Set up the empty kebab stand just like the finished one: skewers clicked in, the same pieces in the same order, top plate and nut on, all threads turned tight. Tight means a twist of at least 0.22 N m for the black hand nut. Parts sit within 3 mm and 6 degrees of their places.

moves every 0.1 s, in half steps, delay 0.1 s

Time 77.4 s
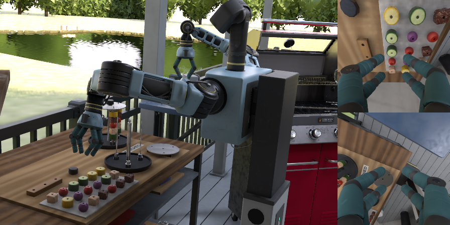C514 R525573752500600500600500498027t519478631i519522631m481522631r481478631e594548743 L436623600486594469591500458031t519523631i519476632m481477631r481524631e469549548

L470566441e506542473
L481542463
hold
hold
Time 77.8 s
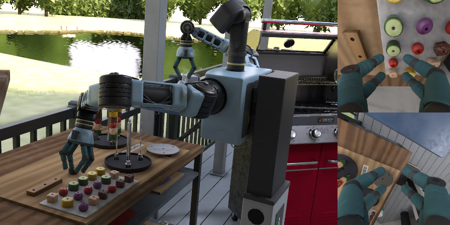C514 R525573752500600500600500498027t519478631i519522631m481522631r481478631e594549743 L431634591486594469591500458031t519523631i519476632m481477631r481524631e470557543

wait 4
L502500498
L504500501
hold
hold
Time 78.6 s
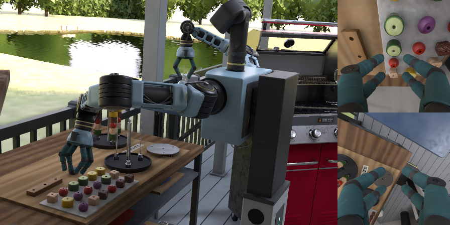C514 R525573752500600500600500498027t519478631i519522631m481522631r481478631e594549743 L430634591485594469591500458031t519523631i519476632m481477631r481524631e470557543

hold
hold
L502518498
L502536500
L502554500
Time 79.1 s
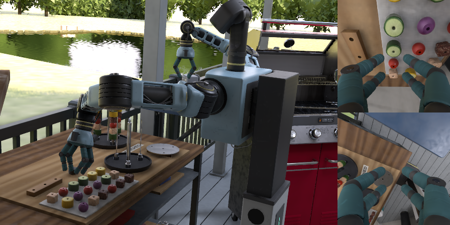C514 R525573752500600500600500498027t519478631i519522631m481522631r481478631e594549743 L431635591485594469591500458031t519523631i519476632m481477631r481524631e470557543

L500560500t500494500i500506500m500505500r500495500
L500558498
L502548498t500494500i500506500m500505500r500495500
L502530498t500494500i500506500m500505500r500495500
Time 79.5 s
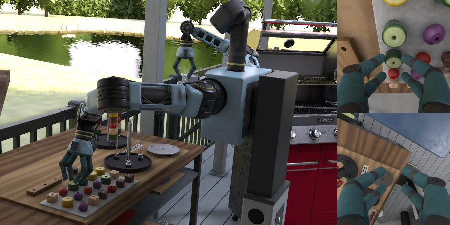C514 R525573752500600500600500498027t519478631i519522631m481522631r481478631e594549743 L430644591485594469591500458023t519519631i519480632m481480631r481521631e468560545

L502516498t500494500i500506500m500505500r500495500
Lt500498499i500503499m500503499r500498499
Lt500496498i500508497m500508497r500493497
Lt500493496i500513494m500513495r500488495
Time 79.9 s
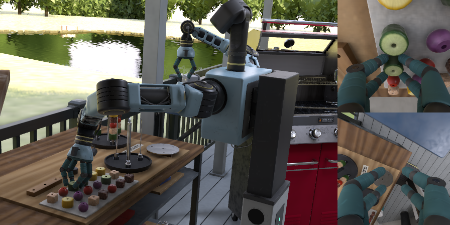C514 R525573752500600500600500498027t519478631i519522631m481522631r481478631e594549743 L431648591485594469591500458016t519515632i519483632m481481632r481518631e468561546

Lt500492497i500514494m500514495r500487495
L502486498t500494498i500511496m500511497r500489497
L502456498i500509497m500509497r500491497
L507424507t500496499i500506498m500506498r500493498
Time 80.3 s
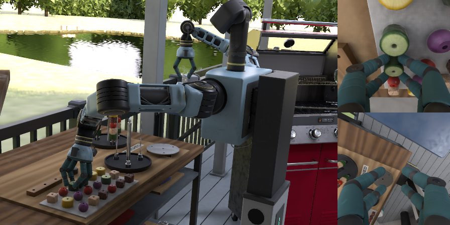C514 R525573752500600500600500498027t519478631i519522631m481522631r481478631e594549743 L430648591485594469591500458013t519514630i519485631m481484631r481517630e468561546

L515398520t499497499i500505498m500505498r500495498
L528386541r500494498
L540384558i500506498m500507498r500493498
L550386574t500496499i500507498
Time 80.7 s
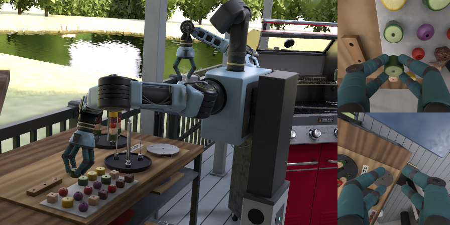C514 R525573752500600500600500498027t519478631i519522631m481522631r481478631e594549743 L432634594485594470591501457014t519515631i519484631m481483631r481517631e469557544

L553386581
L556388583
L556390585
L561400590
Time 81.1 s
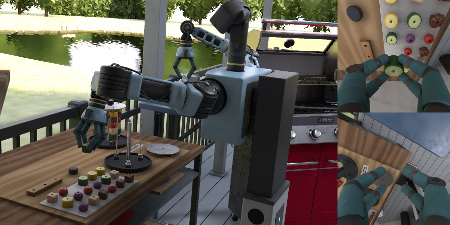C514 R525573752500600500600500498027t519478631i519522631m481522631r481478631e594549743 L440615607485594469590501457014t519515631i519485631m481483631r481517631e468551550

L566412599e491452588
L573434608e495454602
L578456617e497462613
L581476621e502474622
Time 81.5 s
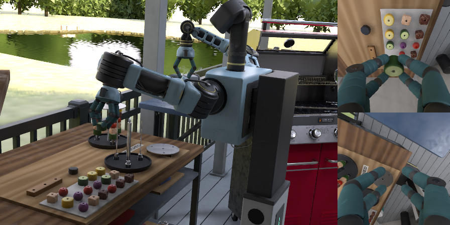C514 R525573752500600500600500498027t519478631i519522631m481522631r481478631e594548743 L450600622485594469591501457014t519515631i519485631m481483631r481517631e466543563

L583490623e508486626
L583498623e515492630
L583500623
L583502623
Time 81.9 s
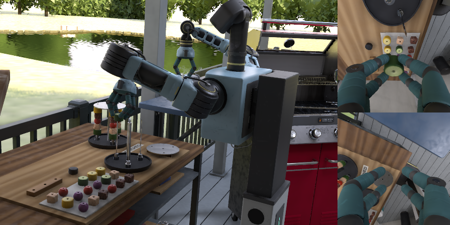C514 R525573752500600500600500498027t519478631i519522631m481522631r481478631e594548743 L463597642485594468591500458014t519515631i519485631m481483631r481517631e468539583

L581506621
L575510608
L562512588
L542508559
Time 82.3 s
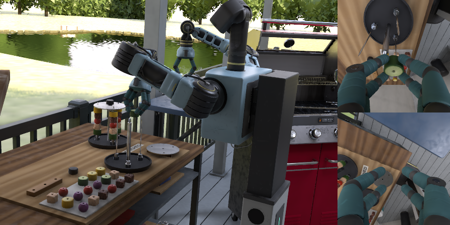C514 R525573752500600500600500498027t519478631i519522631m481522631r481478631e594548743 L476598662485594468591500458014t519515631i519485631m481483631r481517631e474540603

L524506532
hold
Lt500498500i500504499m500504499r500495499
hold
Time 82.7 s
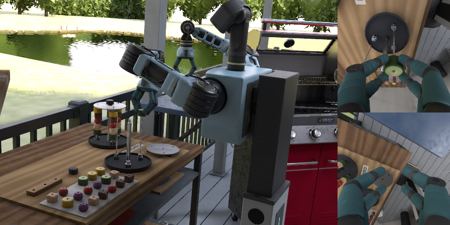C514 R525573752500600500600500498027t519478631i519522631m481522631r481478631e594548743 L482599670485594469591500458014t519515631i519485631m481483631r481517631e478542611

Lt500498499
hold
L500502498
L500510498
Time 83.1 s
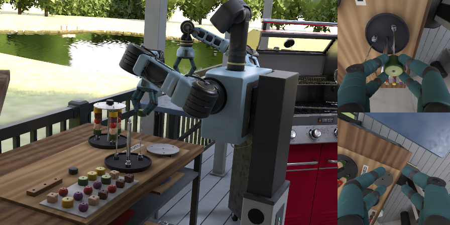C514 R525573752500600500600500498027t519478631i519522631m481522631r481478631e594548743 L482599670485594469591500458015t519515631i519484631m481483631r481518631e478542611

L501526496
L501546496
L501572496
L501592496
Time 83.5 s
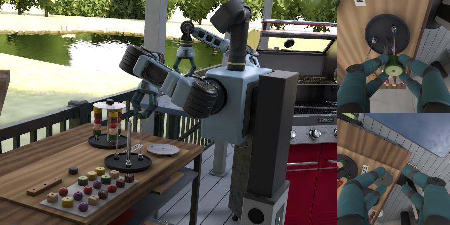C514 R525573752500600500600500498027t519478631i519522631m481522631r481478631e594548743 L482603670485594469591500458015t519515631i519484631m481483631r481518631e477543611

L501608496e496546516
L503614496t499497499i500505498m500506498r500494498
L503618496i500506498
L503614496i500505498m500505498r500495498
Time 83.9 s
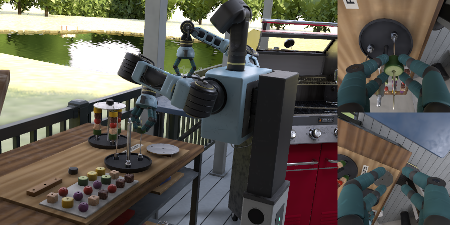C514 R525573752500600500600500498027t519478631i519522631m481522631r481478631e594548743 L482619670485594468591500458015t519515631i519484631m481483631r481518631e476551613

L501600496t500499500i500501500m500502500r500498500
L501582496t501501500i500499500m500499500r500501500
L501552496t500503500i500496500m500496500r500503500
Lt500505500i500495500m500495500r500504500
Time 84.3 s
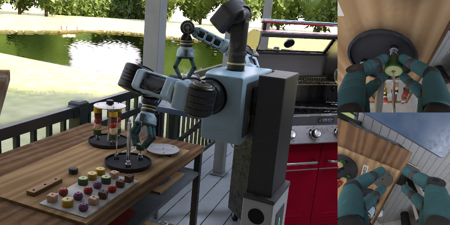C514 R525573752500600500600500498027t519478631i519522631m481522631r481478631e594548743 L482637670485594468591500458016t519516631i519484631m481482631r481518631e477559616

hold
Li500497500m500499500r500501500
hold
Lt500501500
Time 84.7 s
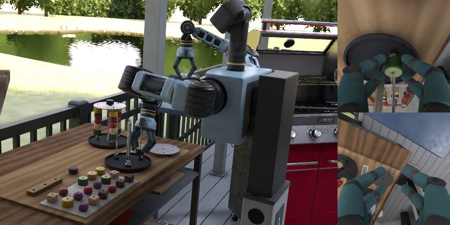C514 R525573752500600500600500498027t519478631i519522631m481522631r481478631e594548743 L482640670485594469591500458027t519521631i519478631m481478631r481522631e477561616

hold
hold
L501498496
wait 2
L501468496
L501436496
L500398498
L500376498
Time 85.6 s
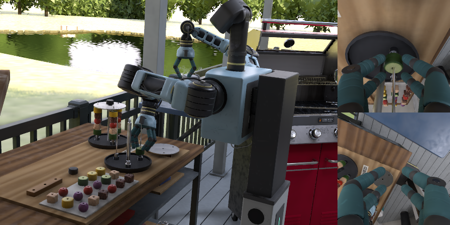C514 R525573752500600500600500498027t519478631i519522631m481522631r481478631e594548743 L482636670485594469591500457027t519521631i519478631m481478631r481522631e476559615

L500362498
L499358496t500499500i500502500m500501500r500499500
L496362489498494500500t500496499i500507498m500507498r500493498e511434483
L491376478498482500500t499500500i500501500m500501500r500499500
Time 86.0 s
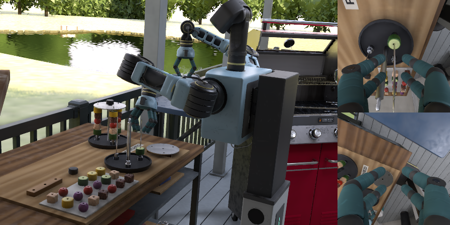C514 R525573752500600500600500498027t519478631i519522631m481522631r481478631e594548743 L481615670485594470591501458027t519521631i519478631m481478631r481521631e476549612

L483410467498450500500t500497500i500505499m500505499r500495499
L474446456500418500500t500501500i500500501m500499500r500501500
L467476447500394500500t500497499i500505499m500505499r500495499
L462492440500384500500t500500501i500498501m500499501r500502501
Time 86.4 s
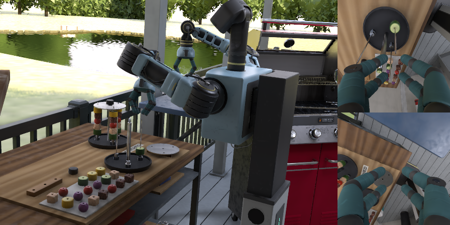C514 R525573752500600500600500498027t519478631i519522631m481522631r481478631e594548743 L479599666492594467598501478020t519519631i519483631m481482630r481517630e476541607

L461500434498382500500t500500501i500498500
L460502431498382500500e469500421
L462502432500382500500
L462500432500380500500m500499500
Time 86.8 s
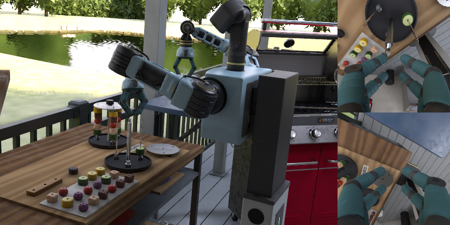C514 R525573752500600500600500498027t519478631i519522631m481522631r481478631e594548743 L473598656514594469591500542021t519519631i519482631m481482631r481519631e470542596

L462502432500380500500
L462502430500380500500
L462504430500382500500e497500386
L464504430500382498500e505500383
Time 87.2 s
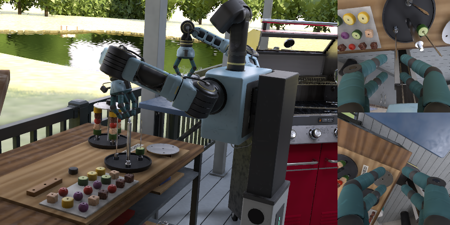C514 R525573752500600500600500498027t519478631i519522631m481522631r481478631e595548743 L467598646530594485544500590022t519519631i519481631m481481631r481519631e466542579

L466506432500382498500e513504385
L466508430500386498500e521508386
L459518421498408500500
L451526408498436500500
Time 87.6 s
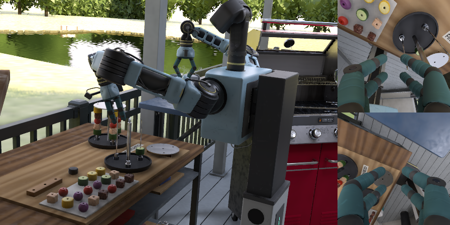C514 R525573752500600500600500498027t519478631i519522631m481522631r481478631e595548743 L461600635533594508479500598022t519519631i519481631m481481631r481519631e468542559

L443538396498466500500
L437548390
L434554385
L434558385
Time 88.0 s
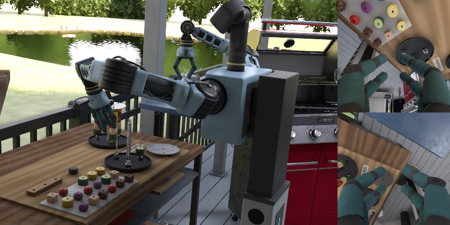C514 R525573752500600500600500498027t519478631i519522631m481522631r481478631e594549743 L451605620530594517452500587022t519519631i519481631m481481631r481519631e471547544

L434560385
L436560385
L436560385
L436560385
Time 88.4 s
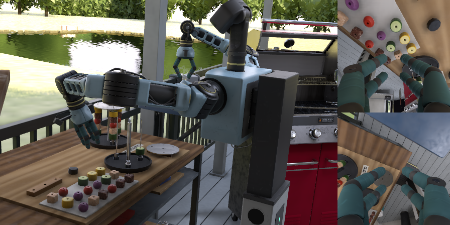C514 R525573752500600500600500498027t519478631i519522631m481522631r481478631e594549743 L440615602530594517451500587022t519519631i519481631m481481631r481519631e474554536

L434560385
L434560385
L436560387
L439556392
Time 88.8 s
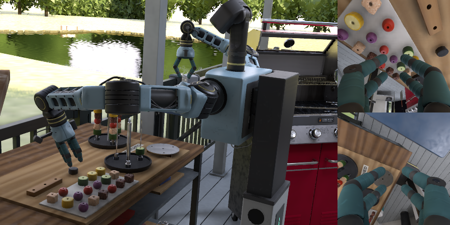C514 R525573752500600500600500498027t519478631i519522631m481522631r481478631e594549743 L429624584531594517451500587022t519519631i519481631m481481631r481519631e476559533

L449546410
L462536430
L476520458
hold
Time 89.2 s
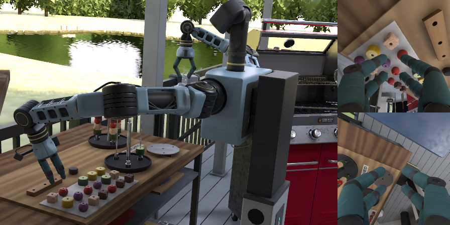C514 R524573752500600500600500498027t519478631i519522631m481522631r481478631e594549743 L420633568531594517451500587022t519519631i519481631m481481631r481519631e474562535

hold
hold
hold
hold
hold
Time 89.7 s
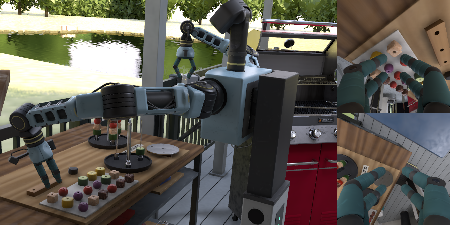C514 R525573752500600500600500498027t519478631i519522631m481522631r481478631e594549743 L418634566530594516452500588022t519519631i519481631m481481631r481519631e473562536

L504500503
hold
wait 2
L502516500
L502536500
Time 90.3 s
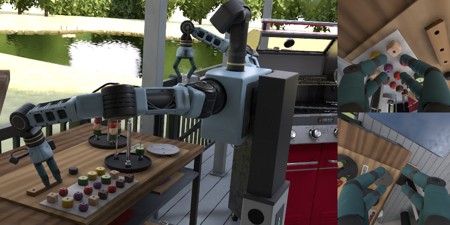C514 R525573752500600500600500498027t519478631i519522631m481522631r481478631e594549743 L418634566530594516452500588022t519519631i519481631m481481631r481519631e473562536

L502554500
L502560500t500494500i500505500m500505500r500494500
L502556500
L502548498t500494500m500505500r500494500
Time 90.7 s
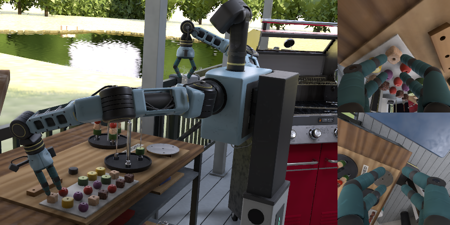C514 R525573752500600500600500498027t519478631i519522631m481522631r481478631e594549743 L418641566530594516452501588020t519518632i519482631m481482631r481518631e472565538

L504530499t500494500i500505500m500505500r500494500
Lt500494500i500505500m500505500r500494500
L502504500t500499500i500505500m500500499r500499500
Lt500497498i500504498m500505498r500495498
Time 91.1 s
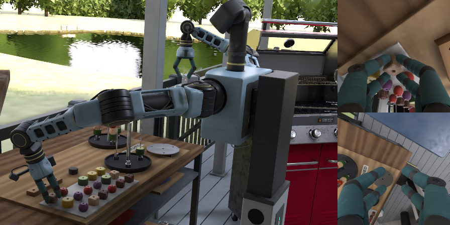C514 R525573752500600500600500498027t519478631i519522631m481522631r481478631e594548743 L418648566530594516452500588008t519511632i519487631m481487632r481512632e471567540

Lt500493497i500509496m500510496r500490496
Lt500490495i500513494m500515494r500486493
L502486500t500492497i500511495m500512495r500489495
L504458501t500494497i500509496m500510496r500491495
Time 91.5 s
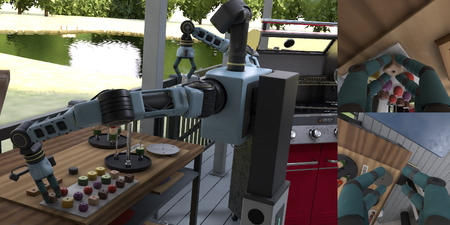C514 R525573752500600500600500498027t519478631i519522631m481522631r481478631e594549743 L418648566530594516452500588005t519509631i519488631m481488631r481510631e471567540

L510428512502506500500t500495498m500509496r500492496
L522408530502520500500t499496498i500507497m500508497r500492497
L536406556500536500500r500493497
L551414582500552500500m500507497
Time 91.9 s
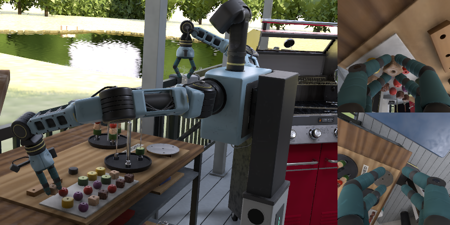C514 R524573752500600500600500498027t519478631i519522631m481522631r481478631e594549743 L419639568530594516455500589005t519509631i519488631m481488631r481510630e473564537

L562424602500564500500r500493497
L566432611500570498500
L570434613500572498500t500496499m500507498
L570434613500572498500e474466551
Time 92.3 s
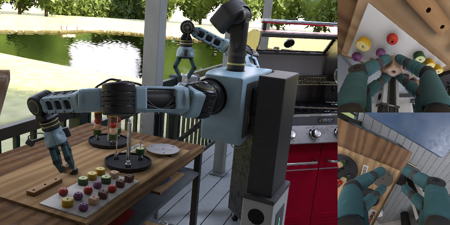C514 R525573752500600500600500498027t519478631i519522631m481522631r481478631e594548743 L428626582533594505485500599005t519509630i519488631m481488631r481511631e473560537

L570434613500572498500e473462561
L570434613500572498500
L572434614500574498500
L572434614500572498500
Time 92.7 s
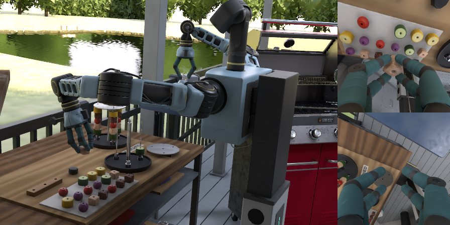C514 R525573752500600500600500498027t519478631i519522631m481522631r481478631e594548743 L439616600532594491525500597005t519509631i519488631m481488631r481511631e469554545

L572436612500572498500
L570438612500572498500
L571444610500576498500e491462604
L569454607502580498500
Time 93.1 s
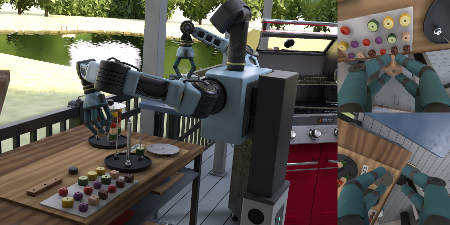C514 R525573752500600500600500498027t519478631i519522631m481522631r481478631e594548743 L450605618526594478562501578005t519509631i519488631m481488631r481511631e465548559

L565464596502590500500
L558476585502602500500e510470596
L551484576500612500500e517466589
L548492570500616498500e521468580
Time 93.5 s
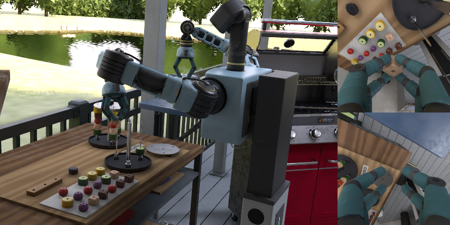C514 R525573752500600500600500498027t519478631i519522631m481522631r481478631e595548743 L460598635513594468592500539005t519509631i519488631m481488631r481511631e465543576

L549496568500616498500
L549498568500618498500
L547498568502618500500
L547500568502618500500
